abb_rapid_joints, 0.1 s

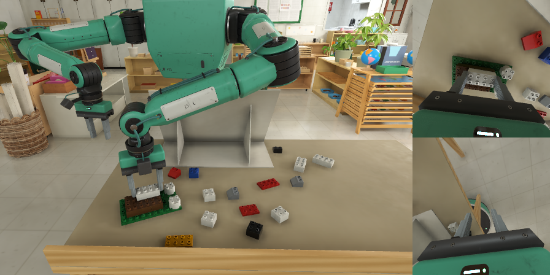R joints 80 53 -99 124 -105 79 70, 449 -220 848, 0 0 -100, 4 -100 0, 46. L joints 81 17 -104 82 84 -72 -78, 613 37 787, 0 0 -100, -58 81 0, 62. Torso joints 618. Base. Camera 1082 336 1211, -86 -23 -45, -25 97 -1
T_ROB_R: MoveAbsJ [80.0,53.3,-99.2,123.9,-104.6,79.3,70.3], vmax, fine, tool0;
T_ROB_R: g_MoveTo 46.4;
T_ROB_L: MoveAbsJ [80.9,17.4,-104.3,81.6,83.5,-72.1,-78.1], vmax, fine, tool0;
T_ROB_L: g_MoveTo 62.5;
Set_torso [618.5];
Set_base [0.0,0.0,0.0];

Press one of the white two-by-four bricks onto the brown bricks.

T_ROB_R: MoveAbsJ [80.1,53.2,-99.1,123.5,-104.3,79.4,70.0], vmax, fine, tool0;
T_ROB_L: MoveAbsJ [79.8,17.2,-104.7,80.9,82.6,-70.8,-78.2], vmax, fine, tool0;
T_ROB_L: g_MoveTo 49.0;
Set_torso [617.1];
Set_base [0.0,-0.1,0.0];
